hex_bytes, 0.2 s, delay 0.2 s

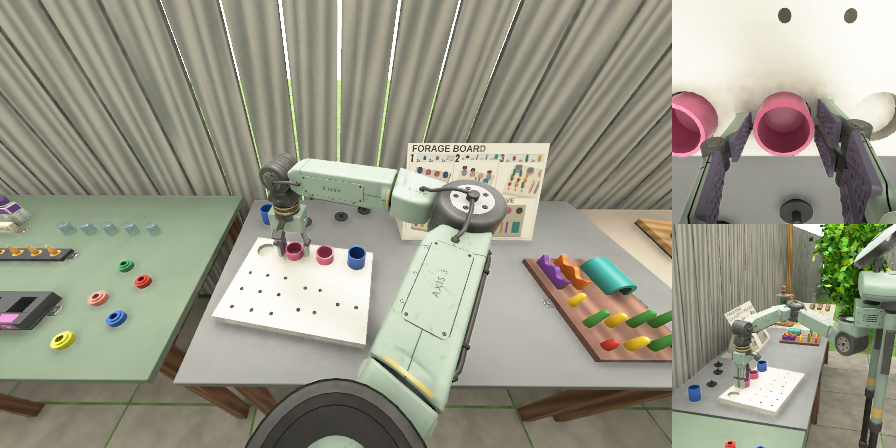R -120 503 444, 0 100 0, -98 0 18, 59. Base. Head 0 42. Camera 553, 0 67 74, 100 0 0

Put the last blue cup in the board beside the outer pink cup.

80280175B8008008007F8800800800800800
